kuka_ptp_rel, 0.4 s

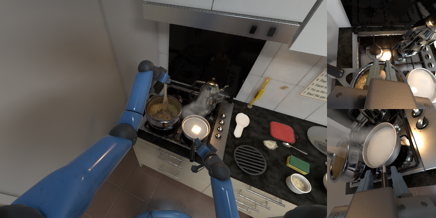R joints -1 -25 125 6 -45 37, 463 -197 200, 82 8 -57, -32 -76 -56, 42. L joints -13 48 64 19 -73 -26, 787 -22 365, 53 -45 -72, -64 -77 0, 14. Torso joints 839. Base. Head 0 50. Camera 108 0 911, 64 0 -77, 0 -100 0

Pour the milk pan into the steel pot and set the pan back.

R: PTP_REL {A1 0.06, A2 0.01, A3 -0.02, A4 0.08, A5 0.00, A6 -0.08}
L: PTP_REL {A1 5.17, A2 -2.65, A3 5.04, A4 3.05, A5 -3.92, A6 -3.72}
L: GRIP(0.2)
